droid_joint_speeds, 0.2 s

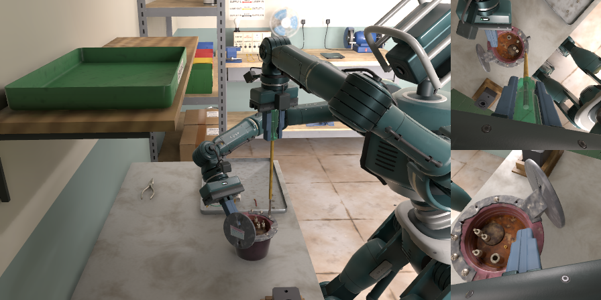R joints 81 15 -91 61 -50 74 -92, 495 39 100, -37 62 -69, 80 59 10, 0. L joints 124 14 -94 86 -56 96 8, 402 2 335, -1 -1 -100, -91 -42 1, 23. Torso joints 351. Base. Camera 568 956 703, -5 -92 -39, -100 5 -1

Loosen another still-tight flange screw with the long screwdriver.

[0.00, 0.00, 0.00, 0.00, 0.00, 0.00, 0.00, 1.00, -0.01, 0.02, -0.01, 0.04, -0.01, -0.02, 0.01, 1.00, 0.000, 0.000, 0.000, 0.00]
